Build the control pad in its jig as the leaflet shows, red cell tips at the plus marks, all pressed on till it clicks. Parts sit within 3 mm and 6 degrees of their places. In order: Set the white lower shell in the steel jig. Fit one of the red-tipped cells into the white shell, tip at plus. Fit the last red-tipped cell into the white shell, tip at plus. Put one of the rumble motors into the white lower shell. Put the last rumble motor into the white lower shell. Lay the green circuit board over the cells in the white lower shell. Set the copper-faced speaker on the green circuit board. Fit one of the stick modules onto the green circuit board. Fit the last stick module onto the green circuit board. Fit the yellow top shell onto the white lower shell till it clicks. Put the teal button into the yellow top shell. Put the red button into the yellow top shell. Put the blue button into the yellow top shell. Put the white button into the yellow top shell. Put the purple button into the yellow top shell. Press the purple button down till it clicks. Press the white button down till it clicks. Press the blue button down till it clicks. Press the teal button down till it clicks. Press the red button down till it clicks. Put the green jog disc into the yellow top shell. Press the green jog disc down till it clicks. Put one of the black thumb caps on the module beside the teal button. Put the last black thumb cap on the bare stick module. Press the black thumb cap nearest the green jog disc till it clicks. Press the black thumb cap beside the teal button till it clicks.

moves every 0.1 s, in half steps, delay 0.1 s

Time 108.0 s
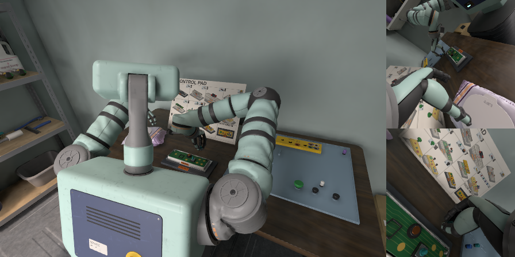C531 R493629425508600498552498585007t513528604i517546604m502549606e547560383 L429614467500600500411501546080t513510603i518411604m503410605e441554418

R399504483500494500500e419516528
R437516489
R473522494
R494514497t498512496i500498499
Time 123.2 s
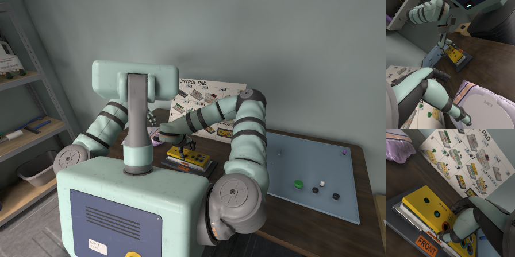C531 R482632419499600501552500586051t512509605i517573605m503574606e539562387 L429614467500600500411501546080t513510603i518411604m503410605e441554418

R500504498
hold
hold
R500504498t505543484i500470494m501482496
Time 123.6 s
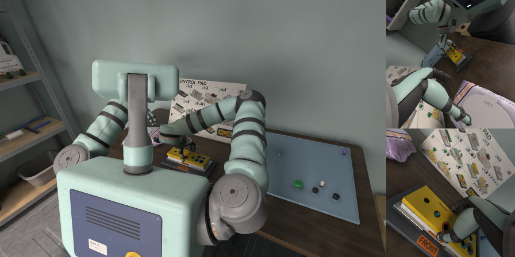C531 R482634419499600501552500586051t512509605i517573605m503574606e538563387 L429614467500600500411501546080t513510603i518411604m503410605e441554418

R500510498t505545483i500468493m501481496
R500518498t506546482
R500524498m500481496
hold
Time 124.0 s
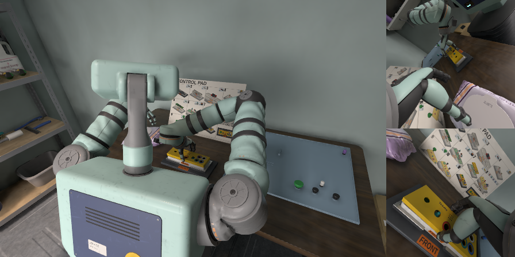C531 R482634419499600501552499586051t512510604i518573605m504573605e538564387 L429614467500600500411501546080t513510603i518411604m503410605e441554418

hold
R502508500e508516503
R500498498
R500498498
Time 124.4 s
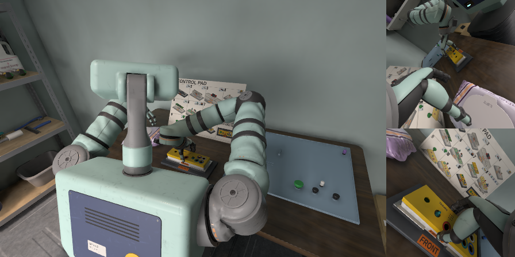C531 R482634419499600501552499586051t512509604i518572605m503573605e539564387 L429614467500600500411501546080t513510603i518411604m503410605e441555418

R500498498
hold
hold
R500498498t503537490i499476496m500486498
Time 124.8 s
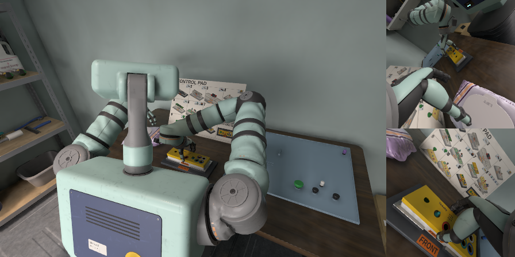C531 R482634419499600501552500586051t512509604i518572605m503573605e539564387 L429614467500600500411501546080t513510603i518411604m503410605e441554418

R500496498t501513499i500492500m500495500
R500494498t500499500i500501500m500501500
R500492498t500499500i500501500m500501500
R500488498t500499500i500502500m500502500
R500484498t500499500i500502500m500502500
R500482498t500496499i500505500m500505500
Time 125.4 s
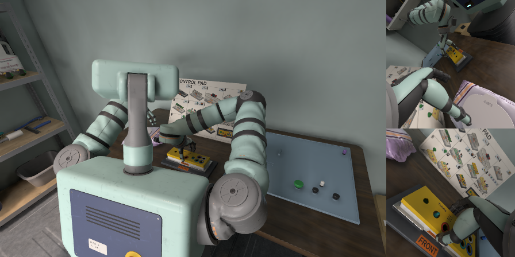C531 R482633419499600501552500586057t512506604i518575605m503575605e539563387 L429614467500600500411501546080t513510603i518411604m503410605e441554418

R500484498t501490499i500509500m500509500
Rt501493500i500506500m500506500
Rt501497501i500501500m500502500
Ri500497500m500498500
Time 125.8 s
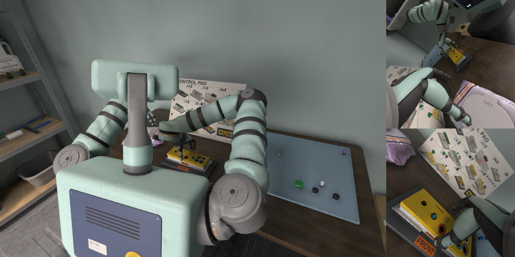C531 R482631419499600501552500586072t513498604i518583605m503583605e539562386 L429614467500600500411501546080t513510603i518411604m503410605e441554418

Rt500502500i500496500m500496500
R501494496t500503500i500498500m500498500
R503480496t500508500i500494500m500493500
R510466498t500512500i500489500m500489500
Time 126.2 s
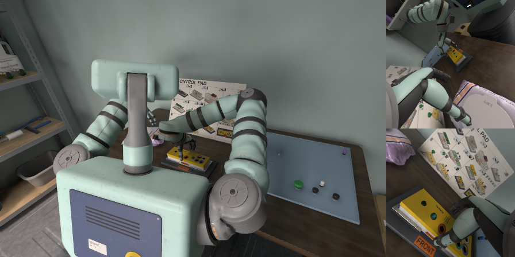C531 R482630419499600501552500586067t513500605i518579606m503580605e539562386 L429614467500600500411501546080t513510603i518411604m503410605e441554418

R547468495t500511500i500489500m500488500
R586478491t500511500i500489500m500488500
R615492489498498500500t500503500i500498500m500498500
R627502487t501517497i499489498m500494499e611516434
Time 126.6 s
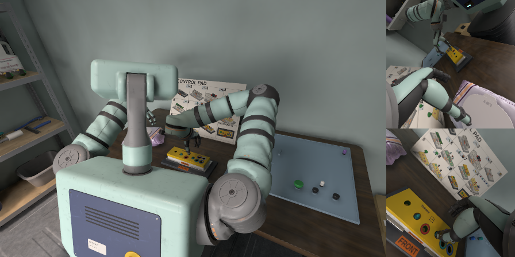C531 R491625419499600501552500586042t513512605i518567606m503567605e549558381 L429614467501600500411501546080t513510603i518411604m503410605e441554418

R629508487t499501500i500496500m500496500e609522423
R627510487t499500500i500498500m500497500e600524414
R627508487500500498500t501514497i500490498m500493499e585524408
R625510486t500499500i500499500m500498500e573524404
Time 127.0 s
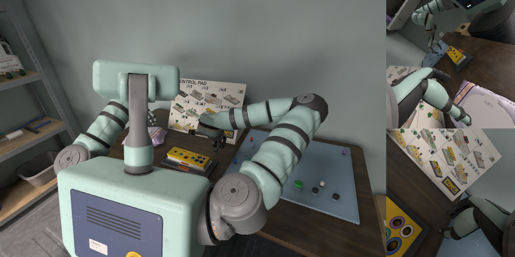C531 R520626416499600500550501586031t513518604i518561605m503562605e573561363 L429614467500600500411501546080t513510603i518411604m503410605e441554418

R615514489500498498500t500498500i500501500e556522411
R597518490i500505501
R562524493m500501500
R527528496
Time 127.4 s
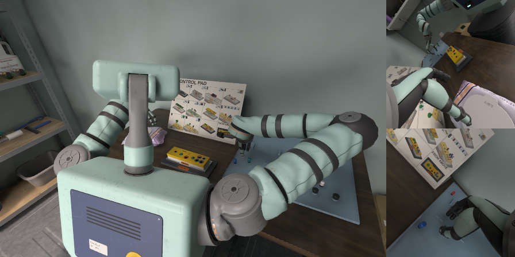C531 R545630414499600500549500587027t513520604i518559605m503560605e586566343 L429614467500600500411501546080t513510603i518411604m503410605e441554418

R506516499
hold
hold
hold
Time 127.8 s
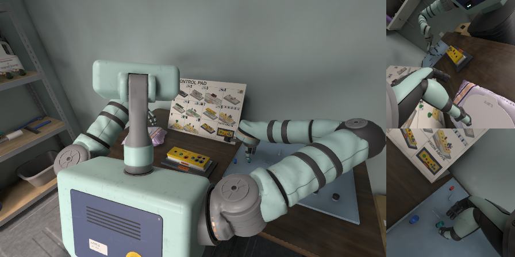C531 R549634414500600500550500587029t513519604i517560605m503560605e587568341 L429614467500600500411501546080t513510603i518411604m503410605e441554418

hold
R496498499
hold
hold
R498496498
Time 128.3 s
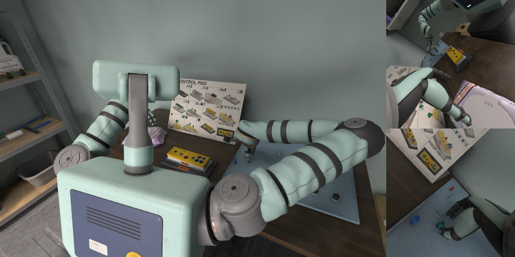C531 R548634414500600500550500587029t513519604i517560605m503560605e587568342 L429614467500600500411500546080t513510603i518411604m503410605e441554418

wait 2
R498502500t500504500i500496500m500495500
R500510500
R500516498t500504500i500495500m500495500
R498516498t500503500i500495500m500495500
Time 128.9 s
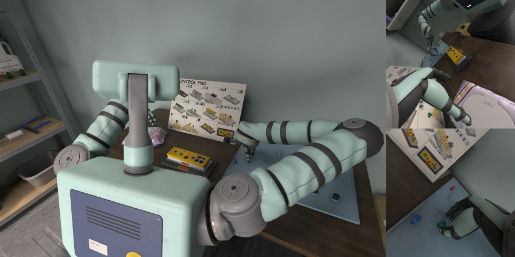C531 R548636414500600500550500587022t513522604i517557605m503556605e587568342 L429614467500600500411500546080t513510603i518411604m503410605e441554418

R498510498t500503500i500495500m500495500
R498504498t500503500i500495500m500495500
Rt500503500i500495500m500495500
Rt500503500i500495500m500495500
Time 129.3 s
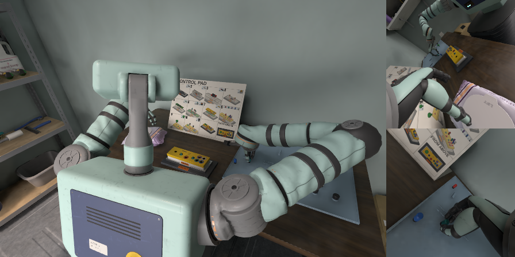C531 R548639414500600500550500587013t513525604i517551605m503551605e587570343 L429614467500600500411500546080t513510603i518411604m503410605e441554418

Rt500503500i500495500m500495500
Rt500504500i500495500m500495500
Rt499500500i500494500m500495500
Rt500502499i500498499m500499499
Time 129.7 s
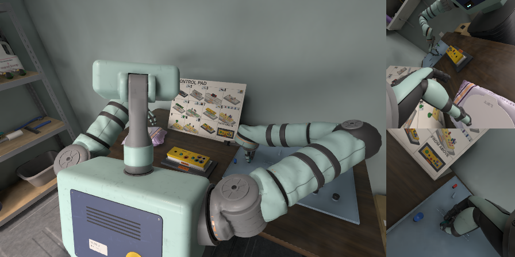C531 R548639414500600500550500587006t513527605i518546606m503546606e587570343 L429614467500600500411500546080t513510603i518411604m503410605e441554418

Rt500507498i500496498m500499498
Rt501512496i499495496m500498498
Rt501509498i500498499m500498499
Rt501502500i500499500m500499500
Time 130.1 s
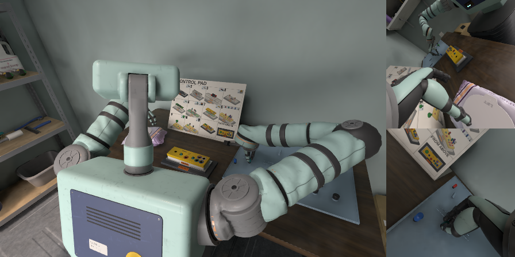C531 R548639414500600500550500587004t513528604i517544606m503545605e587570343 L429614467500600500411500546080t513510603i518411604m503410605e441554418

R498494498t500497501i500500501m500500501
Rt500496500i500501500m500501500
R498494500t500496500m500502500
R500488500t500497500i500503501m500503500
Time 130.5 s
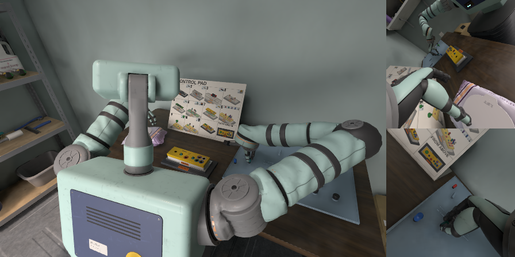C531 R548638414500600500550500587008t513525604i518544606m503546606e587570343 L429614467500600500411500546080t513510603i518411604m503410605e441554418

R500484498t500495500i500509501m500507500
R498480498t500490500i500518501m500513500
R496478497t500492500i500514499
R498484498t500496500i500511498
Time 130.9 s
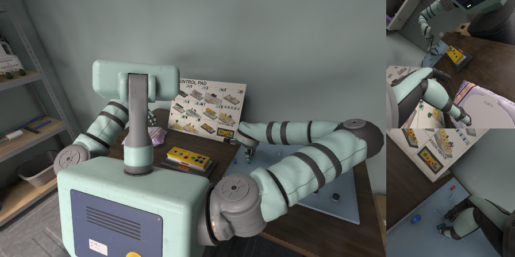C531 R548635414500600500550500587025t513518605i517554608m503556606e587569342 L429614467500600500411500546080t513510603i518411604m503410605e441554418

Rt500501500i500504498
Rt500503500
Rt500502500
R498498498t500504500i500497500m501496500
R499504494t500506500i500495500m501494499
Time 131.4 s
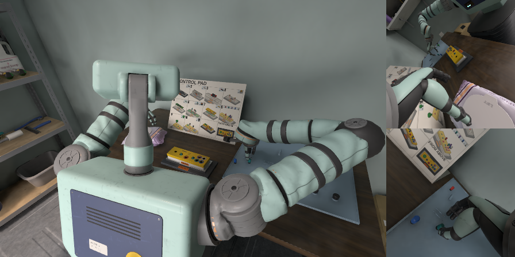C531 R548634414500600500550500587030t513518605i517560605m503561606e587568342 L429614467500600500411500546080t513510603i518411604m503410605e441554418

R500510490m500494499
R499514492t500505500i500495500m500494500
R499516496t500504500i500495500m500495500
R498510498t500504500i500495500m500495500
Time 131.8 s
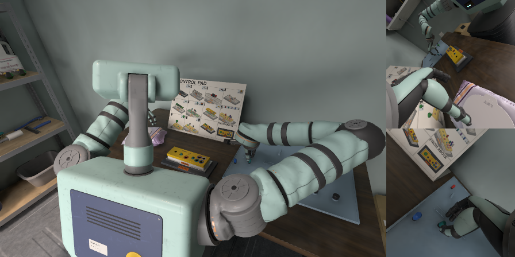C531 R548637413500600500550500587019t513523605i517555605m503554605e588569342 L429614467500600500411500546080t513510603i518411604m503410605e441554418

R498504500t500504500i500495500m500495500
Rt500505500i500495500m500495500
R498498498t500505500i500495500m500495500
Rt500503500i500494500m500495500
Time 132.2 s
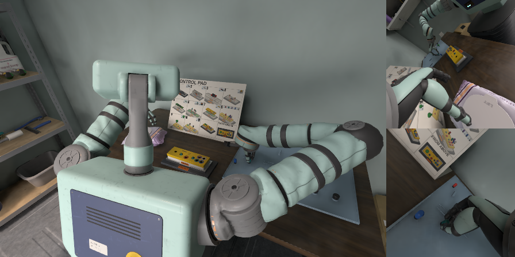C531 R548639413500600500550500587008t513528605i517549606m503548605e588570342 L429614467500600500411500546080t513510603i518411604m503410605e441554418

Rt500503499i500498499m500499499
Rt500507498i500496498m500499499
Rt501512496i500494497m500498498
Rt501510497i500495498
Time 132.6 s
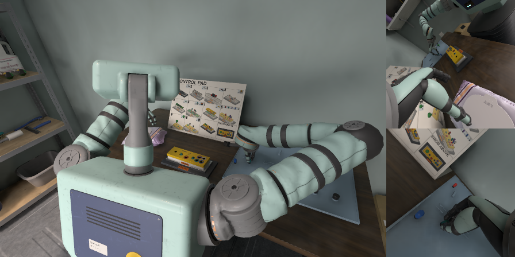C531 R548639413500600500550500587006t513528605i518547606m503546605e588570342 L429614467500600500411500546080t513510603i518411604m503410605e441554418

Rt500507497i499496498
R498494498
R498482498
R494466499t500507498
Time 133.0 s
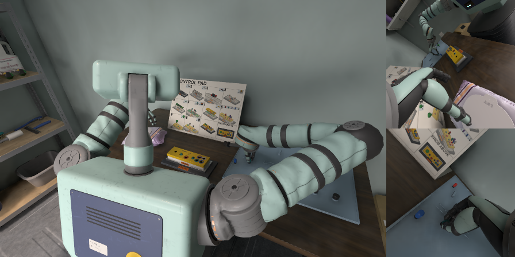C531 R548639413500600500550500587005t513530604i517547605m503547605e588570342 L429614467500600500411500546080t513510603i518411604m503410605e441554418

R474452498
R448444496500500498500
R416454495502500498500
R392470494502500498500e451470582
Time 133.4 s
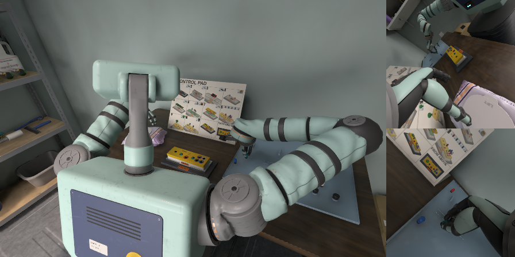C531 R543630412500600500550500587005t513530604i517547605m503547605e586566344 L429614467500600500411500546080t513510603i518411604m503410605e441554418

R384480493503500496500
R380484492505500497500t500508497i500495498
R380484492t501510497i500494498m501496498
R384486493504500501500
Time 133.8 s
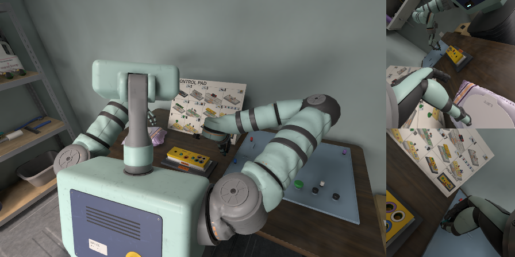C531 R518625411503600503550496587005t513530604i517547605m503547605e572559364 L429614467500600500411500546080t513510603i518411604m503410605e441554418

R394492494504500499500
R408500494
R442512495
R476520496
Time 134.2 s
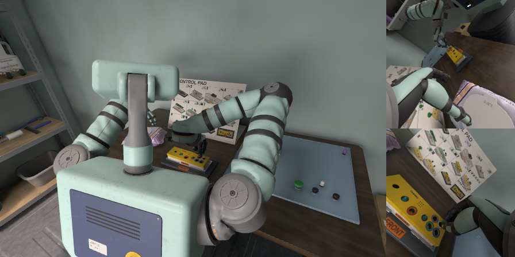C531 R495624410504600506550493586004t513530604i518547605m504547605e550555379 L429614467500600500411501546080t513510603i518411604m503410605e441554418

R496514497t500508497
Rt500506499i500496499m500497499
hold
Rt500507498
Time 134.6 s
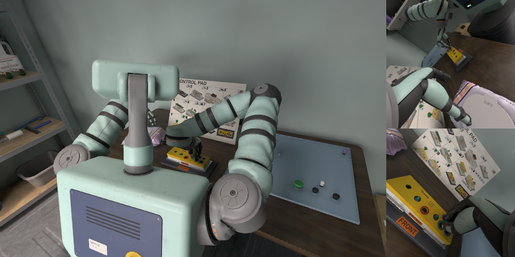C531 R492627410503600505550494586005t513530604i518547605m504547605e547557381 L429614467500600500411501546080t513510603i518411604m503410605e441554418

hold
R500498498
hold
R503498496
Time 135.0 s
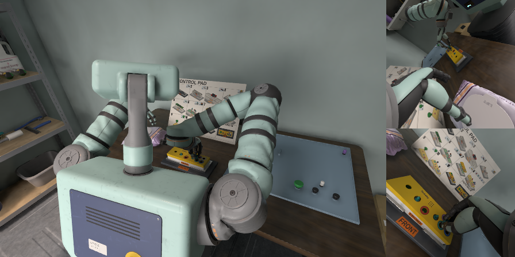C531 R492627410503600505550494586005t513530604i518547605m503547605e547557381 L429614467500600500411501546080t513510603i518411604m503410605e441554418

hold
R500498498
hold
hold
R500500498496500497500
